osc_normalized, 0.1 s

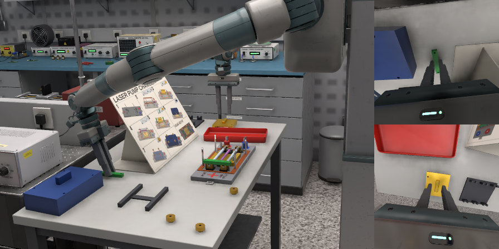R 466 -354 71, 0 0 -100, 100 5 0, 32. L 687 268 21, -29 -1 -96, 5 -100 0, 15. Base. Camera -133 1546 633, 36 -88 -29, -93 -36 -5

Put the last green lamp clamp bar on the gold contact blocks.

[0.000, 0.000, 0.000, 0.000, 0.000, 0.000, 0.49, -0.007, 0.058, 0.065, 0.000, 0.000, 0.000, 0.87, 0.000, 0.000, 0.000]
